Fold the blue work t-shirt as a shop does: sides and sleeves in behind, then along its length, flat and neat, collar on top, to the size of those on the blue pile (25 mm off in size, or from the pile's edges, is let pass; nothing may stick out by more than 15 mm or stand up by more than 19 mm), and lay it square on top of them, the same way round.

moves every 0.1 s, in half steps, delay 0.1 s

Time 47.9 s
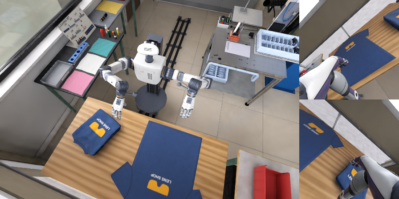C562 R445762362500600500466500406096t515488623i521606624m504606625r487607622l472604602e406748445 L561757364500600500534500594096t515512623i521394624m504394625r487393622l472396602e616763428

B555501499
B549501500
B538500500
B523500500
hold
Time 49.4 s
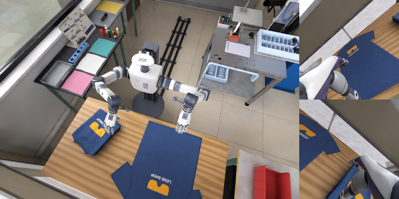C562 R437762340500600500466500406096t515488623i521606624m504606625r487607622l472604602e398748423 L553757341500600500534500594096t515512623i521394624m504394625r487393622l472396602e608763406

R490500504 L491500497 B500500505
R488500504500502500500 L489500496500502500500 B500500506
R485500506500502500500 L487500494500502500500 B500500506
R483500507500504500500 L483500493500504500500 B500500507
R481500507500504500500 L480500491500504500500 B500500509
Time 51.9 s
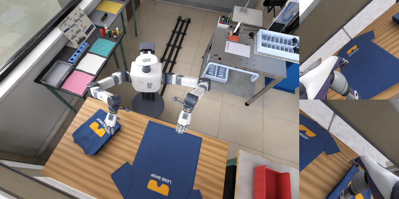C562 R437762339500600500465500406096t515488623i521606624m504606625r487607622l472604602e389751412 L554757341500600500534500594096t515512623i521394624m504394625r487393622l472396602e608748419

R447500523500510500500 L448500480498510500500 B500500525
R447500521500510500500 L448500480498510500500 B500500525
R447500521502510500500 L446500478500510500500 B500500525
R447500523502510500500 L446500478500510500500 B500500525
R447500521500510500500 L446500478500510500500e466486475 B500500525
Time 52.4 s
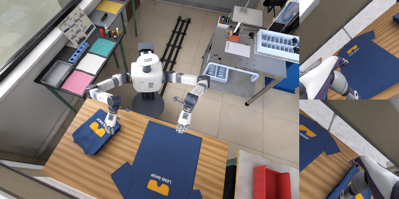C562 R437762340501600500466500406096t515488623i521606624m504606625r487607622l472604602e387753408 L554757341500600500534500594096t515512623i521394624m504394625r487393622l472396602e607746423

R447500521500510500500 L446500480500510500500 B500500525
R447500523500512502500 L446500480500512500500 B500500525
R449500522500510502500 L448500480500512500500 B500500524
R451500520500510500500 L450500480500510500500 B500500524
R451500520500510500500 L450500480500508500500 B500500524
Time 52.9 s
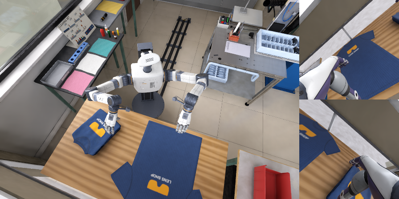C562 R438762340500600500466500406096t515488623i521606624m504606625r487607622l472604602e386756404 L554757342500600500534500594096t515512623i521394624m504394625r487393622l472396602e604743426

R451500520500510500500 L450500480500510500500 B500500524
R452500520500510500500 L450500482498510500500e470492476 B500500523
R452500518500510500500 L454500481500510500500e470492478 B500500522
R454500517500508500500 L455500483500508500500e470494478 B500500521
R456500517502508500500 L457500483500508500500e470498476 B500500520
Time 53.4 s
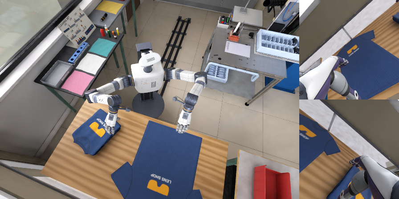C562 R438762339500600499466499406096t515488623i521606624m504606625r487607622l472604602e386758400 L554757342500600500534500594096t515512623i521394624m504394625r487393622l472396602e601742429

R458500517502508500500 L457500483500508500500e470498476 B500500520
R460500516500508500500 L459500482500508500500e472498478 B500500519
R460500516500508502500 L461500484500508500500e475498480 B500500519
R462500514500508500500 L463500486498508500500e477500481 B500500517
R465500512500508500500 L465500485500506500500e477500483 B500500516
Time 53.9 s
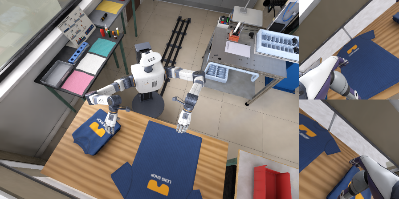C562 R438762340500600500466500406096t515488623i521606624m504606625r487607622l472604602e386761397 L554757342501600500534500594096t515512623i521394624m504394625r487393622l472396602e598741431

R467500511500506500500 L468500487500506500500e477500483 B500500515
R470500513500506500500e483500519 L470500489500506500500e479500485 B500500515
R472500513500506500500e481498521 L472500488500506500500e480500489 B500500514
R475498510e485496519 L474500490500506502500 B500500512
R477500508500504500500e486498516 L478500489 B500500511
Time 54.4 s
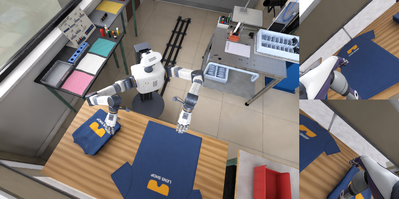C562 R438762339500600500466500406096t515488623i521606624m504606625r487607622l472604602e387762395 L554757342500600500534500594096t515512623i521394624m504394625r487393622l472396602e595741432

R479502507500504500500e488500514 L480500491500504500500 B500500510
R483500507500504500500e490500512 L483500493 B500500508
R485500506e491500509 L483500495500504500500 B500500507
R487500506500502500500e492496511 L487500494 B500500506
R488500504500502500500e495498507 L491500495500502500500 B500500505
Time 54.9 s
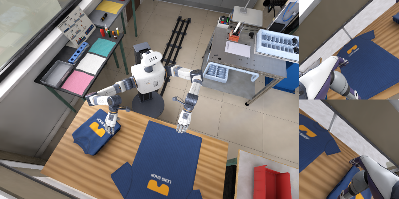C562 R438762339500600500466500406096t515488623i521606624m504606625r487607622l472604602e387762395 L554757342500600500534500594096t515512623i521394624m504394625r487393622l472396602e593741433

R492500503e497500505 L493500497 B500500503
R496500501500502500500 L494500499 B500500502
R498500500 L496500499
hold
hold
hold
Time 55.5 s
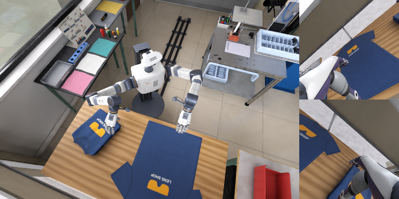C562 R438762339500600500466500406096t515488623i521606624m504606625r487607622l472604602e387762395 L554757341500600500534500594096t515512623i521394624m504394625r487393622l472396602e592741433

L498502500500498500500
L496506503500496500500t500499500i500501500r500501500l500501500
L495512505500490500500m500501500
L493518505500486500500t500497501i500502501m500502500r500502500l500501501
L487526508500480500500t500499500i500501500l500502502
L483532509500476500500t500498501i500502501m500503500r500503500l501503502
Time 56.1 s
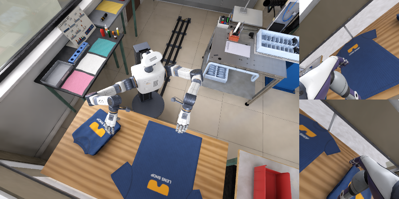C562 R438762339500600500466500406096t515488623i521606624m504606625r487607622l472604602e387762395 L553760342500600500528500596096t515511623i521396624m504395625r488394622l472397602e594741434

L480538511500470500500l500501501
L478542512500466500500t500497501i500503501m500503500r500503500l500501500
L478544514500466500500t500493501i500504501m500501500e492480511
L478544514500466500500t500497500i500503500m500503500r500503500l500501500e485478510
L478544512500466500500t500495501i500501500m500502500
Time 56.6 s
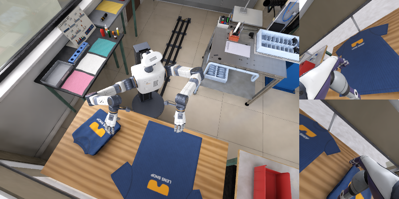C562 R438762339500600500466500406096t515488623i521606624m504606625r487607622l472604602e387762395 L548769345500600500502500600092t515506625i521400626m504398625r488398622l473402606e594738437

L478544512500466500500t500489502i500505501m500505500r500503500l499499500
L478544512500466500500t500497500i500501500m500501500
L476544514500466500500t500492501i500504501m500502501r500503500l499499500
L476544514500466500500t500505498i500499499m500501500
L476544514500464500500t500496500i500503500m500504500r500503500l500502501e462484490
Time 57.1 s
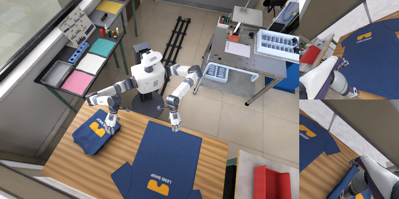C562 R438762339500600500466500406096t515488623i521606624m504606625r487607622l472604602e387762395 L542780348500600500472500596080t515498626i521404626m504402625r488402622l472402606e589734437

L478542512500464500500t500504499i500500499e458486488
L478544512500466500500t500500499i500502499m500504500r500504500l500502501e457490487
L478546512500466500500i500502499m500503500
L478544514502466500500t500496500i500502500r500503500l500503501
L478544514502466500500t500483500i500509501m500506500r500502500
